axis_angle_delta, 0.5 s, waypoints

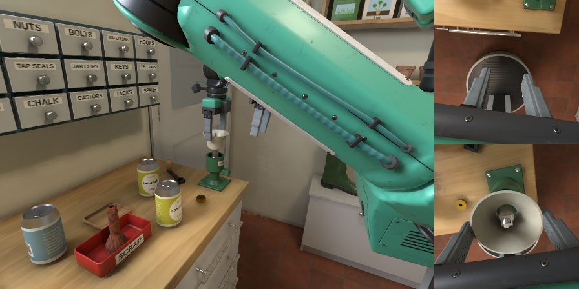R 565 -129 192, 0 0 -100, -6 -100 0, 89. L 396 -32 251, 16 -2 -99, -16 -99 0, 42. Camera 257 563 412, 38 -87 -33, -91 -41 3

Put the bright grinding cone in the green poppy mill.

right position: -0.1 0.0 -3.4; rotation: 0.48 -0.79 0.38 0.2; gripper: 7.9
left position: 0.0 0.0 0.0; rotation: 0.39 0.76 0.52 0.5
